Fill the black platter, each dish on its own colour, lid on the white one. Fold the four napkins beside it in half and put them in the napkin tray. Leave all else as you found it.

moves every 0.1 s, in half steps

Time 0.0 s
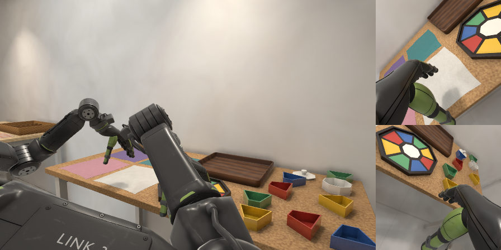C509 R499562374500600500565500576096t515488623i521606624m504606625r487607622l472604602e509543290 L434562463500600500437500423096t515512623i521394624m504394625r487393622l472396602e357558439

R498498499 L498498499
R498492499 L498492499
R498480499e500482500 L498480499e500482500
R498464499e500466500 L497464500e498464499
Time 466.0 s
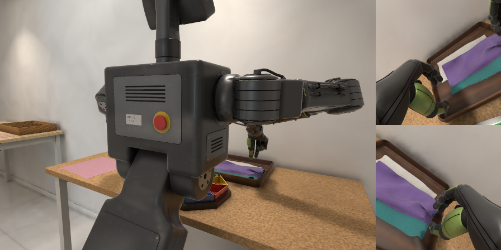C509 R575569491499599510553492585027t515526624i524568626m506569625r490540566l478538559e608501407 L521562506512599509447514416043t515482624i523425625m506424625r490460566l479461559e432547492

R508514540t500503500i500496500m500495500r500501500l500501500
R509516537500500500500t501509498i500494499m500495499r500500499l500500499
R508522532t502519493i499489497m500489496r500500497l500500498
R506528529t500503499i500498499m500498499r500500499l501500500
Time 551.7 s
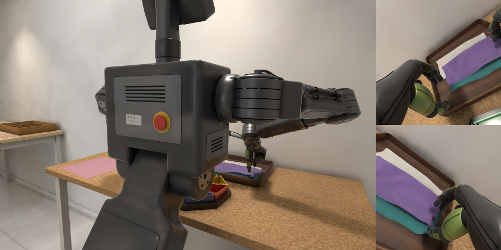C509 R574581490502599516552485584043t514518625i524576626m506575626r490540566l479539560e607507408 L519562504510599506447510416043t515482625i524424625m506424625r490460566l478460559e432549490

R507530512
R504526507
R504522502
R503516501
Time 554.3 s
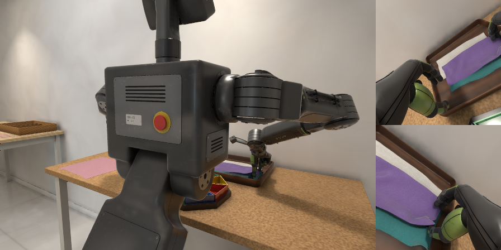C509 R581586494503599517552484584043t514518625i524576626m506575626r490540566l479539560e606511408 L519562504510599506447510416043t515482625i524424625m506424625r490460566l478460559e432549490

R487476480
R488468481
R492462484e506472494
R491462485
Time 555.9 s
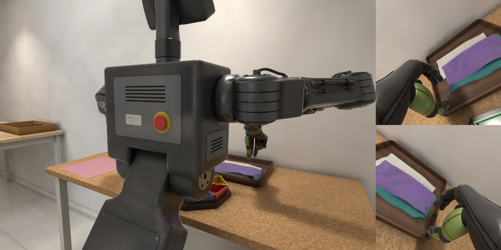C509 R568563475500599512552490585043t514518625i524576626m506575626r490540566l479539560e611496401 L519562504510599506447510416043t515482625i524424625m506424625r490460566l478460559e432549490

R490486487498500501500
hold
R498496497
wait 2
B499501500
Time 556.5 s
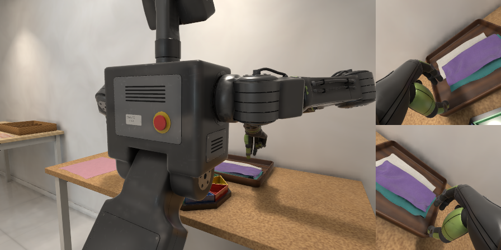C509 R567562474500599511552491585043t514518625i524576626m506575626r490540566l479539560e611496400 L519562504510599506447510416043t515482625i524424625m506424625r490460566l478460559e432549490

B497505500
B495512500
L494498499500500500500 B492518500
B488524500
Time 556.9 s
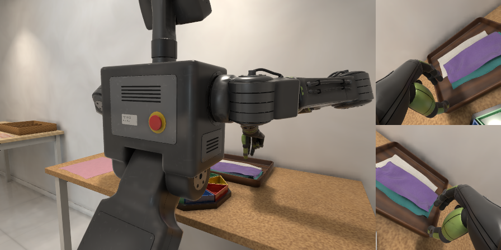C509 R563562475500599511553491585043t514518625i524576626m506575626r490540566l479539560e606495401 L515562505510599506447510416043t515482625i524424625m506424625r490460566l478460559e427549491

B485529500
L496496498 B483535500
B480540500
B478544500
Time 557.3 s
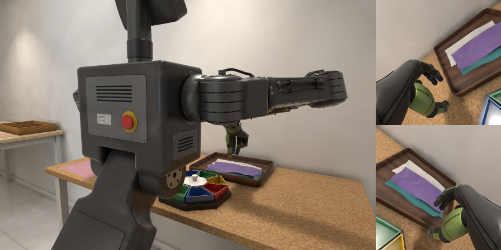C509 R547562476500599511552491585043t514518625i524576626m506575626r490540566l479539560e590495402 L498561506510599506447510416043t515482625i524424625m506424625r490460566l478460559e411549493

B476549500
B474553499
B472556499
B470559500
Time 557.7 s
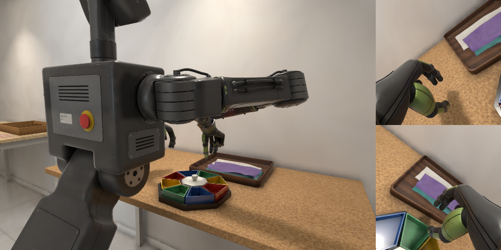C509 R522562479500599511553491585043t514518625i524576626m506575626r490540566l479539560e565495404 L474561509510599506447510416043t515482625i524424625m506424625r490460566l478460559e387549495

B470562500
B469564500
R498498501 B468565500
B467565500
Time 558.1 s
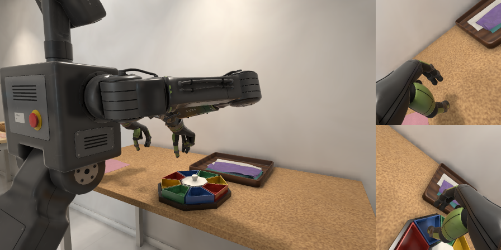C509 R492562482500599511553491585043t514518625i524576626m506575626r490540566l479539560e535496407 L443561512510599506447510416043t515482625i524424625m506424625r490460566l478460559e357549498

B467566499
B467567499
B468566500
B468564500
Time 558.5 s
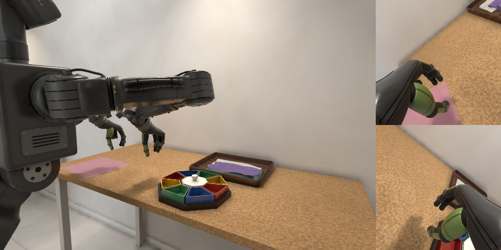C509 R460561485500599511553491584043t514518625i524576626m506575626r490540566l479539560e503495410 L412561515510599506447510416043t515482625i524424625m506424625r490460566l478460559e325549501

B470561500
B471558500
B472556500
B474553500
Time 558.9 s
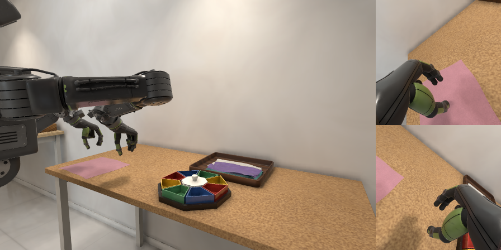C509 R432562488500599511553491585043t514518625i524576626m506575626r490540566l479539560e475496413 L383562518510599506447510416043t515482625i524424625m506424625r490460566l478460559e297549504

B476549500
B479543500
B481539499
B483534499
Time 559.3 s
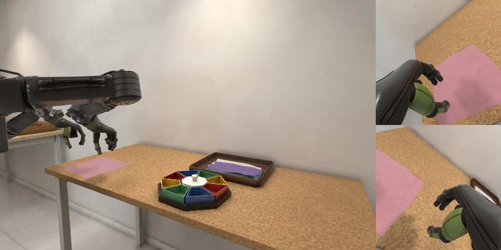C509 R410561490500599511553491584043t514518625i524576626m506575626r490540566l479539560e453496415 L362561520510599506447510416043t515482625i524424625m506424625r490460566l478460559e275549506

B485529500
B488523501
B492517500
B495511500
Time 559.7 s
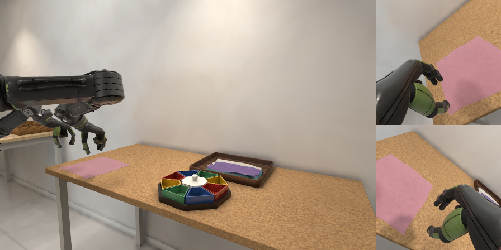C509 R398561491500599511553491584043t514518625i524576626m506575626r490540566l479539560e442496416 L350561521510599506447510416043t515482625i524424625m506424625r490460566l478460559e264549507

hold
hold
hold
hold
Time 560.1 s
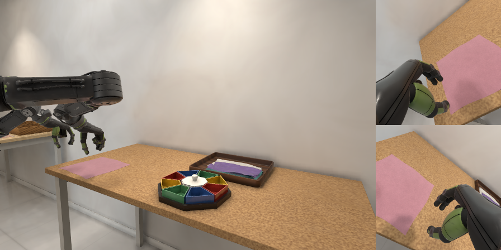C509 R398562491500599511553491584043t514518625i524576626m506575626r490540566l479539560e440496416 L350562521510599506447510416043t515482625i524424625m506424625r490460566l478460559e263549507

hold
hold
hold
hold
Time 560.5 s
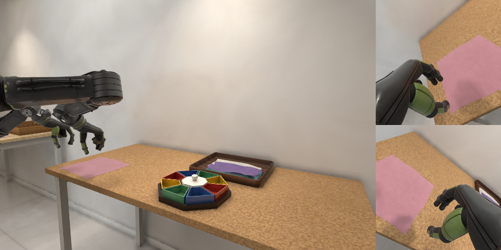C509 R397561491500599511553491584043t514518625i524576626m506575626r490540566l479539560e440495416 L349561521510599506447510416043t515482625i524424625m506424625r490460566l478460559e263549507

hold
R496510500 L496510500
R488522503498502501500 L493522504498502501500
R482536504497504502500 L490534506497502502500
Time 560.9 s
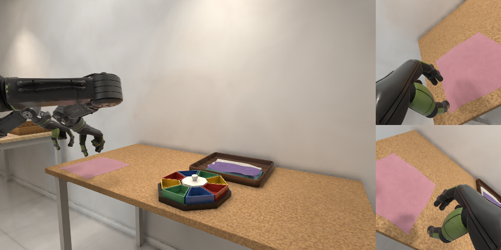C509 R396564491500599510553491584043t514518625i524576626m506575626r490540566l479539560e440497418 L349564521509599505447510416043t515482625i524424625m506424625r490460566l478460559e261549507

R480544505495504503500 L489542509495502503500
R478550507495504503500 L487550510495502503500
R478552509495504503500 L487552510495502503500
R478556507497504502500 L486554508497502502500
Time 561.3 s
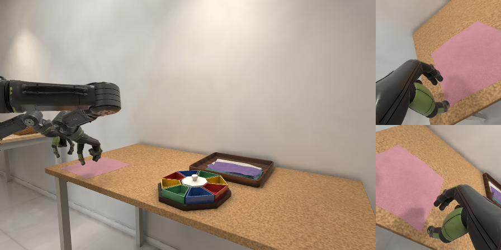C509 R391576493497600506556497583043t514518625i524576626m506575626r490540566l479539560e437503425 L346576524507600501445504417043t515482625i524424625m506424625r490460566l478460559e256551504

R480556505497504502500 L488554507497502502500
R486552504 L490550504
R492544503498500501500 L496542500498502501500
R496534500 L497534499
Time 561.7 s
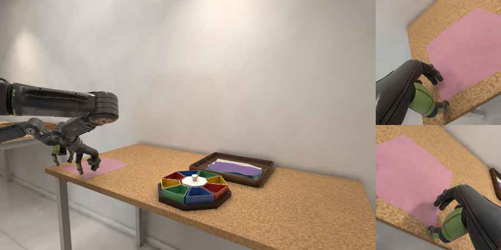C509 R389587494497600504557499582043t514518625i524576626m506575626r490540566l479539560e433511429 L344587525505600499444502417043t515482625i524424625m506424625r490460566l478460559e252553501

R496524498 L498524501
R499512498 L499512498
L499502498
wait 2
R501498497
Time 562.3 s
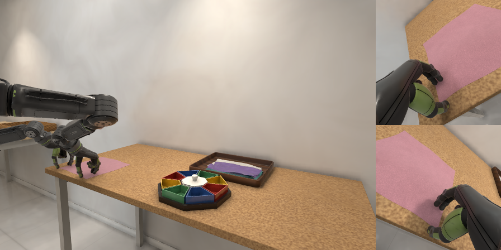C509 R388590494497600504557499582043t514518625i524576626m506575626r490540566l479539560e433513430 L344589525505600499444502417043t515482625i524424625m506424625r490460566l478460559e251554500

R501502497 L501500497
R499504498 L501504497
R499504498 L501506497
R499502498 L499504498
